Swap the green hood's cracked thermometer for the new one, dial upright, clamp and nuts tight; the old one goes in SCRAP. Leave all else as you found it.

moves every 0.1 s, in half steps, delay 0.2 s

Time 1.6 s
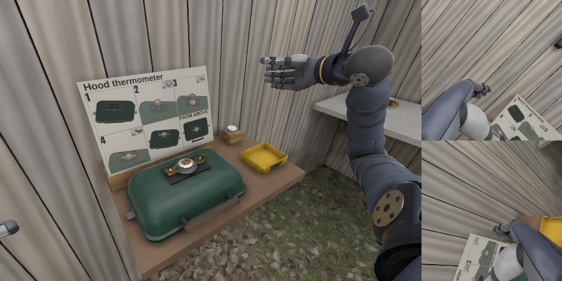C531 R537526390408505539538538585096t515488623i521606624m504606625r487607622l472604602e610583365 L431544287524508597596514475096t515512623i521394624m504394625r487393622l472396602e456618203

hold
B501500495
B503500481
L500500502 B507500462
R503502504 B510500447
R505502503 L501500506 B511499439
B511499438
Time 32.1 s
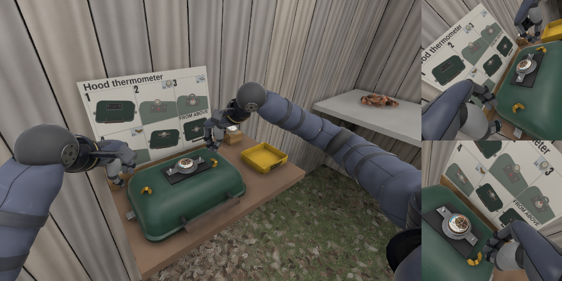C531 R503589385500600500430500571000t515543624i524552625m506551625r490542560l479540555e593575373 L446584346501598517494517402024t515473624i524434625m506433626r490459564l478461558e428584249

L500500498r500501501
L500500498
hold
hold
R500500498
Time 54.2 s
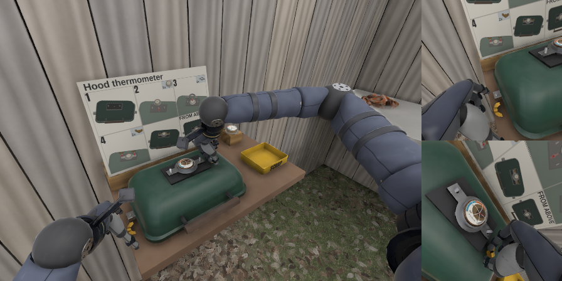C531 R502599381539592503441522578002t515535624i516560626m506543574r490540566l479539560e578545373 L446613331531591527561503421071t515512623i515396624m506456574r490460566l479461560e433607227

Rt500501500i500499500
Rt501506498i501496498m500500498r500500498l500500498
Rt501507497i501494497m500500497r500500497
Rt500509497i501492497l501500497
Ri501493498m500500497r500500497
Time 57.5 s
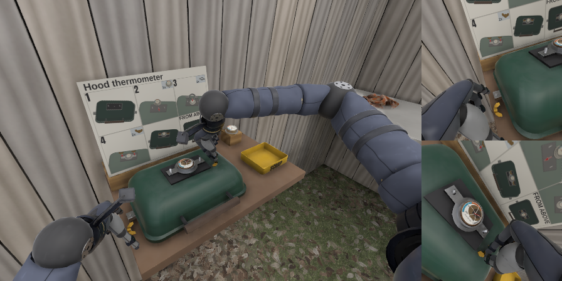C531 R502595381539592503441523577000t515539624i517551625m507544569r490541562l479540556e578543373 L446613331531591527561503421071t515512623i515396624m506456574r490460566l479461560e433607227

Rt500503499i500501500m500500501r500501500l501500500
Rt500502499m500500503r500500502l500499502
Rr500500503
Ri500501500m500500503l500500502
Rt500504499i500501500
Rr500500501
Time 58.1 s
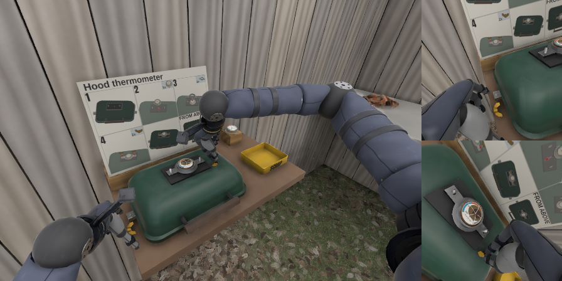C531 R502595381539592503441523577000t514538625i517550625m507544572r490541564l479539558e578543373 L446613331531591527561503421071t515512623i515396624m506456574r490460566l479461560e433607227

hold
hold
hold
Rt500503499
hold
hold
hold
hold
hold
Rm500500499
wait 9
R500488500500502502500
R500478500501504504500t500498500i499507502m500500501
R502480502502512510500t500486500i498519502r500500501l500500501
R502490502502522516500t500477500i498526502m500500502
R503496504503526520500i499523499
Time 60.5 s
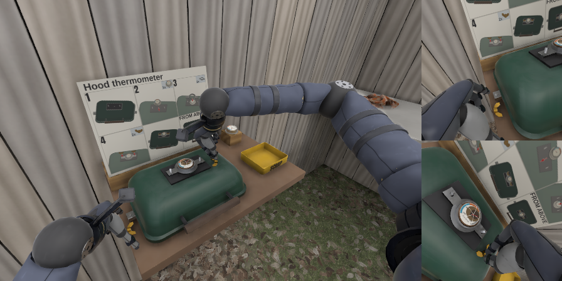C531 R502592381537593502442521579000t514538625i517553626m507544572r490541565l479540558e579542372 L446613331531591527561503421071t515512623i515396624m506456574r490460566l479461560e433607227

R502498502505526521500
R502498502505526521500
R502498502503526520500i500501499
R502496502503526520500t501500500
R502498502503526522500
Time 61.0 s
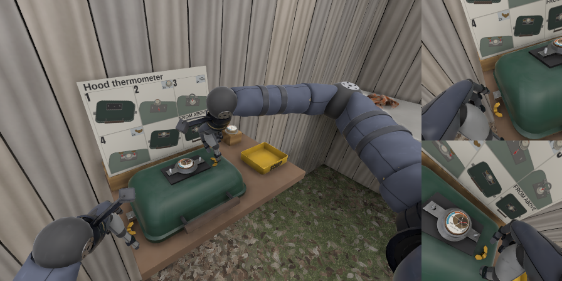C531 R502592382519598499460509591031t514515625i515579626m507544574r490541566l478540559e583544373 L446613331531591527561503421071t515512623i515396624m506456574r490460566l479461560e433607227

R502498502503526522500
R502498500503524518500t500501500i500499500e512498500
R502498500504514512500
Rt500501500
hold
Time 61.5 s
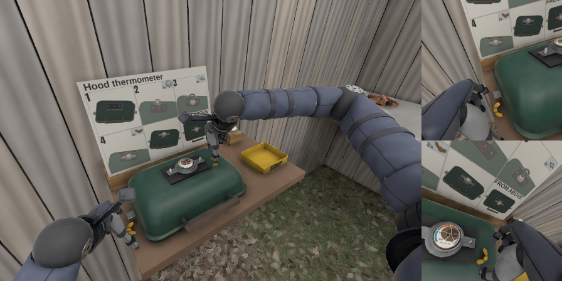C531 R502591382501600500481500598030t515516625i515578625m507544574r490541566l478540559e586545373 L446613331531591527561503421071t515512623i515396624m506456574r490460566l479461560e433607227

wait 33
Rt500501500
R500502500t500509500i500491500
R500504500500502500500t500512500i500489500
R500506500t500512500i500489500
R500506502502502500500t500502500i500497500
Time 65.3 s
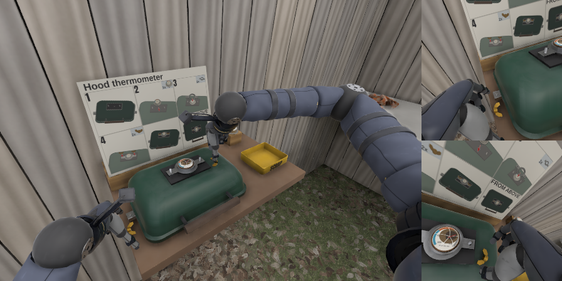C531 R502591383500600501482499598023t515521625i515573625m507544574r490541566l478540559e586545373 L446613331531591527561503421071t515512623i515396624m506456574r490460566l479461560e433607227

R500504502t500505499i500495499m500500499r500500499
R500504500t500502500i500497500m499500500r500500501
R500504500500502500500t500504500i500496500
R500506500t500503500i500497500m500500501
R500506500502502500500t500504499i500496499m501500500r500500499
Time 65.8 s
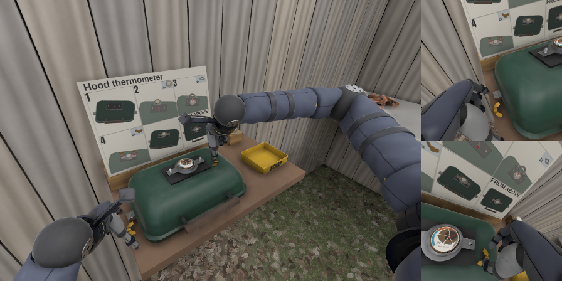C531 R502593383500600501483499599009t515530624i516564625m506543574r490541566l478540559e586546373 L446613331531591527561503421071t515512623i515396624m506456574r490460566l479461560e433607227

R500504500t500501500i500499500m500500501r500499500
R500504502502502502500t500503499i500497499m500500499r500500499
R500506502t501507498i501494498m500500497r500500498l500500498
R500510500t500499500i500502500m500501500r499500500l500500501
R500514500t500501500i500499500m500500501l501500500
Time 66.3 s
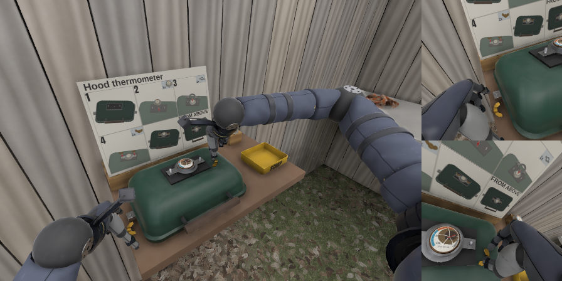C531 R502594383499600503485497599003t515534624i516560625m506543574r490540566l478540559e585546373 L446613331531591527561503421071t515512623i515396624m506456574r490460566l479461560e433607227

R500514500t500504499i500497499m500500499r500500498l501500499
R500512500t500509498i501492498m500500497l501500497
R500508500i501493498m500500497
R500506500t499493502i499506502m500500502r500500502l500500502
R500506500m500500502r500500502l500500502
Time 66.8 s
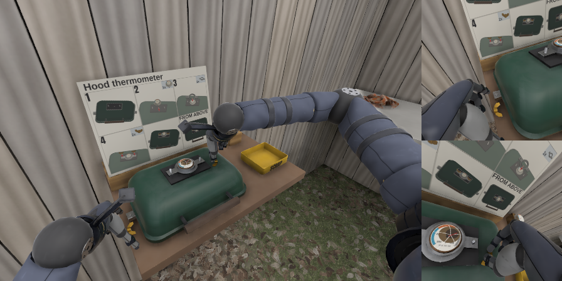C531 R501597383499600503485497599000t516541622i517554623m507544571r490540563l479540557e585548374 L446613331531591527561503421071t515512623i515396624m506456574r490460566l479461560e433607227

R500506500m500500502r500500502
R502506500i499504502m500500502r500500501l500500501
Rt500496501i499504502r500500501
R502504500i499505502
Rt499495501i499505501
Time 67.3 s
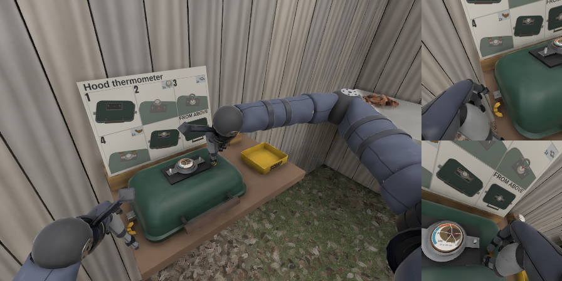C531 R501598383499600503485497599001t515535624i516558625m507544574r490540565l479539559e585548374 L446613331531591527561503421071t515512623i515396624m506456574r490460566l479461560e433607227

R502502502t499495501i499505501
R502498502t499495501i499505501
R504494501
R502488500t499494500i499507500
R500480500t500489500i500511499
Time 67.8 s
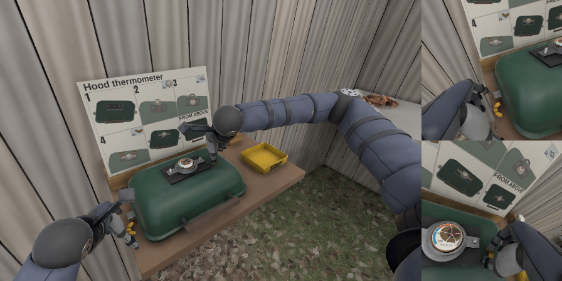C531 R501598383499600503485497599007t515531625i515563626m507544575r490540566l479539559e585548374 L446613331531591527561503421071t515512623i515396624m506456574r490460566l479461560e433607227

R500474500t500485499i500515499
R500472500
R500474500
R500484500
hold
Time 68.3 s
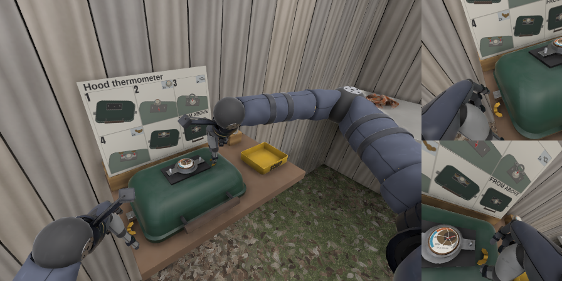C531 R502592383499600503485497599030t515516624i515578625m507544575r490540566l479539559e585546373 L446613331531591527561503421071t515512623i515396624m506456574r490460566l479461560e433607227

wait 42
Rt500499500i500501500
Rt500494501i500508501
Rt500484501i500517500
Rt500478500i500522499
Rt500480498i500518497
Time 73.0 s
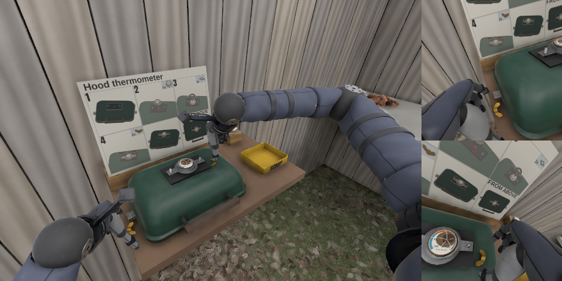C531 R502591383499600503485497599043t515508625i515588626m507544575r490540566l479539559e585545373 L446613331531591527561503421071t515512623i515396624m506456574r490460566l479461560e433607227

hold
hold
hold
hold
hold
hold
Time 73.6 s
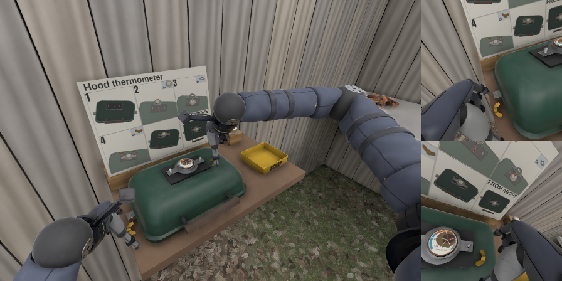C531 R502591383499600503485497599070t515488623i515601625m507544575r490540566l479539559e585545373 L446613331531591527561503421071t515512623i515396624m506456574r490460566l479461560e433607227

R500502500501500492500t500511501i500495500
R500504500503498481500t500516501i500489501e475486498
R498506498503498479500t500516498i500491500
R500506498503498479500t500512492
R502506500503498479500t501513483i500494491
R500506502503498479500i500491485
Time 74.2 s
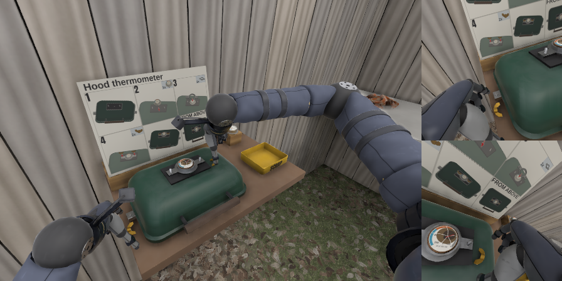C531 R502592383513599505484497599046t515506622i515590626m507544575r490540566l479539559e579543373 L446613331531591527561503421071t515512623i515396624m506456574r490460566l479461560e433606227

R500506502503498479500t500504491i501489483
R500508500503498479500t499501498i500498498m500500499
R500508498503496479500t500505499i500499503m500500497r500500498l500500498e468480491
R500508498503496479500t500501500i500500499m499500500r499500500l500499500e468468487
R500506500503498479500t501502500i501496495m500500499r500500499l500500499e467466485
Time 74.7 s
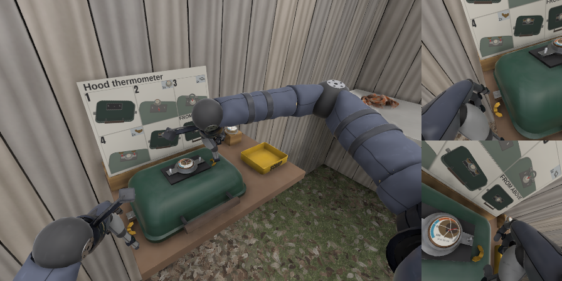C531 R503594384532594508481499598031t515516608i515581615m507544574r490540566l479539559e571541371 L446613331531591527561503421071t515512623i515396624m506456574r490460566l479461560e433606227

R500506500503498479500t500501500m500500497r500500497l501500498e465470483
R500506500503498479500t500500499i500502500m500500501r500500501l501500501
R500508500503498481500t500499499i500500497e465484485
R500510500503498483500r500500502l500500502e472484486
R500512500502498488500i500499498r500500501e476486488
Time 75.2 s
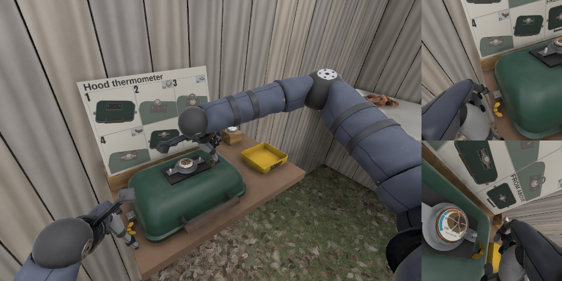C531 R503596384549586511479500598028t516518607i516578610m506543574r490540565l479539559e563534367 L446613331531591527561503421071t515512623i515396624m506456574r490460566l479461560e433607227

R502516500501498492500e485498494
R502520500
R500524500
R500524500
R500520500
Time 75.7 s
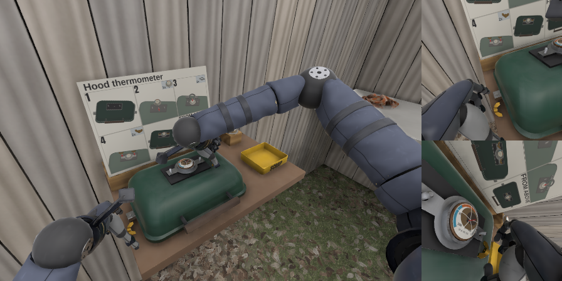C531 R504600384555583513478500597029t516517607i516577608m506544574r490540566l479539559e559534366 L446613331531591527561503421071t515512623i515396624m506456574r490460566l479461560e433607227

R500514500
R500508500
hold
hold
Rt501504500i501496500
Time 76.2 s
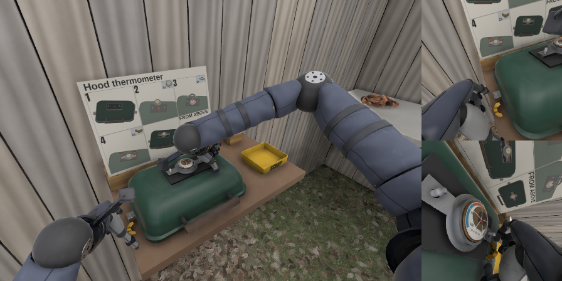C531 R504603384555583513477500597029t516517607i516577608m506544574r490540566l479539559e558536366 L446613331531591527561503421071t515512623i515396624m506456574r490460566l479461560e433607227

Rt501505500i501495500
Ri501495500
Rt500503500i500495500
Rt500502500i500495500
Ri500495500
Rt500499500i500499500
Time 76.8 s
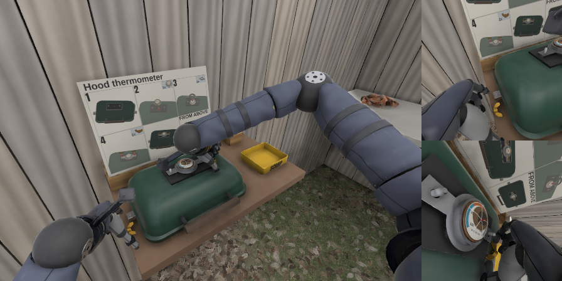C531 R504603384555583513477500597020t516522607i517571608m506544574r490540566l479539559e558536366 L446613331531591527561503421071t515512623i515396624m506456574r490460566l479461560e433607227

Rt500499499i500498499m500500499r500500499l500500499
Rt500501499m500500497r500500497l500500497
Rt500503499i500496499l501500497
Rm500500497r500500497
Ri500497500m500500497r500500497l501501498
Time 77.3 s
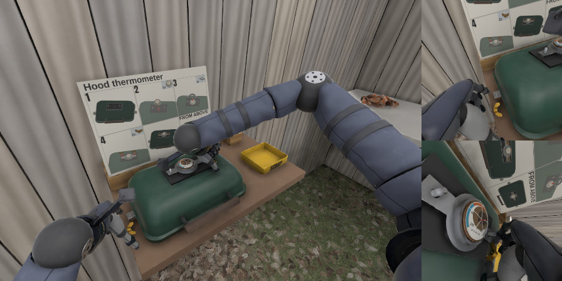C531 R504603384555583513477500597020t516522606i517569607m506544572r490540564l478539557e558536366 L446613331531591527561503421071t515512623i515396624m506456574r490460566l479461560e433607227

Rt500501500m500500497r500501498
hold
Rr500501499
hold
R500498500
R500496500m500500499
R500492502
